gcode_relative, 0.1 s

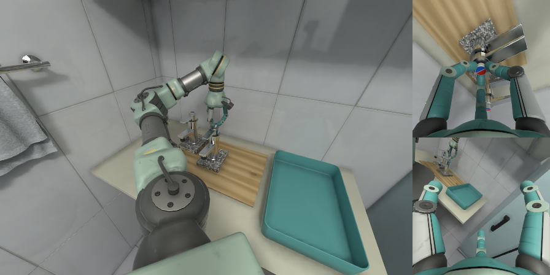R 301 -285 405, 34 94 -7, 94 -33 7, 142, tips 0 -82 147, 71 41 147, -71 41 147. L 261 642 235, 0 0 -100, -72 -70 0, 18, tips 0 16 146, 15 -9 147, -15 -10 147. Base. Head 72 35. Camera 42 92 577, 25 77 -58, 95 -31 0

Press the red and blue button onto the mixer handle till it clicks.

T2 G91 G1 X-0.1 Y0.5 Z-1.8 A0.0 B0.0 C0.0 S3.2
